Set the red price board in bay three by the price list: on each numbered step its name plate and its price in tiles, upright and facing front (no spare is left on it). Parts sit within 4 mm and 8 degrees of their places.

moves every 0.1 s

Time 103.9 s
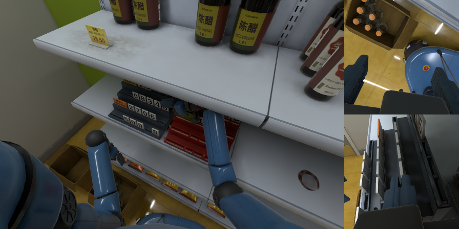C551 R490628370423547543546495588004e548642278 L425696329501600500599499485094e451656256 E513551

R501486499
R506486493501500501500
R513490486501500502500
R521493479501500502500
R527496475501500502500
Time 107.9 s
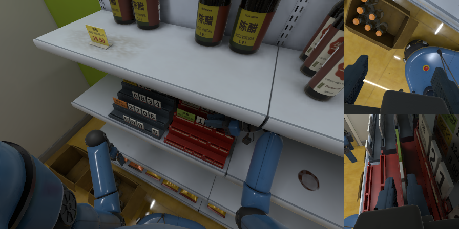C551 R537628346422547542545495589019e566650261 L425696329501600500599499485094e451656256 E513551

R496496501
R489489504501500501500
R482486507501500502500
R475489509501500503500
R468494509501500503500
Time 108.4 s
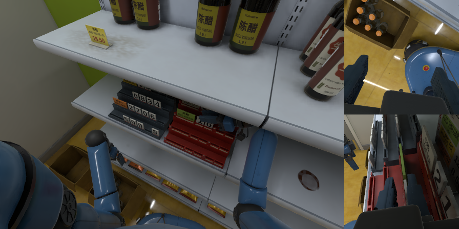C551 R529624349421544543545495589019e564649264 L425696329501600500599499485094e451656256 E513551

R463498508502500502500
R458501507
R454505506
R451508505
R449510505499501500500
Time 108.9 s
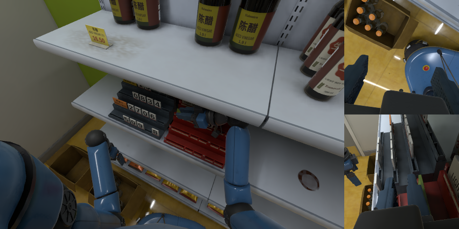C551 R505625353420542543545495589019e555649265 L425696329501600500599499485094e451656256 E513551

R449511505499501499500
R449512505
R449514505499500498500
R449515506
R450515507500501498500
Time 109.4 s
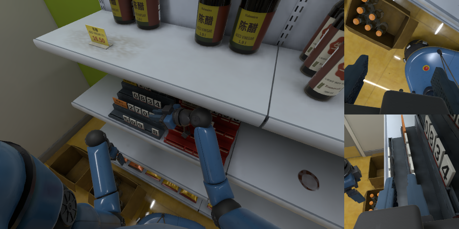C551 R477632356422545543546495589019e545648266 L425696329501600500599499485094e451656256 E513551

R451516508499501498500
R453515509
R456515510500501499500
R462515512
R467514514
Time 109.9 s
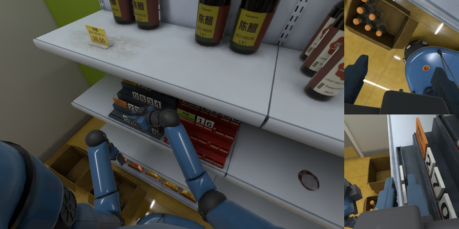C551 R452641361423547543547495588019e534643271 L425696329501600500599499485094e451656256 E513551

R474513514
R480512511
R488508508500500501500
R495503503
hold
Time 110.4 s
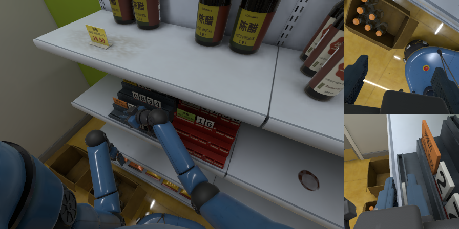C551 R442646366423547543547495588019e529639275 L425696329501600500599499485094e451656256 E513551

hold
hold
R500500501500500500481
hold
hold
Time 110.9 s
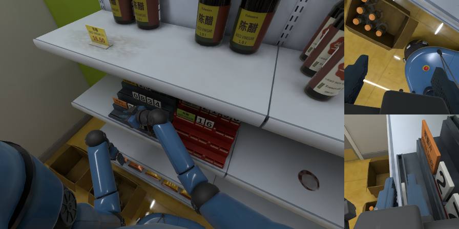C551 R442646366423547543547495588013e529639275 L425696329501600500599499485094e451656256 E513551

hold
hold
hold
R500496499
R500488500
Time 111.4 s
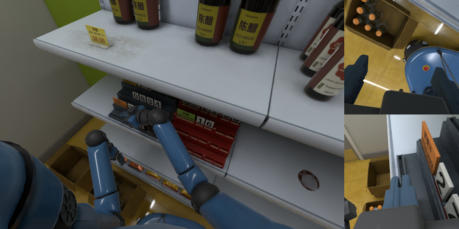C551 R442645366423547543547495588004e529639275 L425696329501600500599499485094e451656256 E513551

R501484496
R503483490
R507485484500500501500
R514485482
R523487481
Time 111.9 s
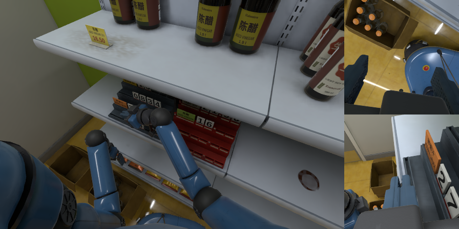C551 R447636359423546544547495588004e531641272 L425696329501600500599499485094e451656256 E513551

R529487481
R535488481
R540489481499500500500
R544491481
R547492482499499500500
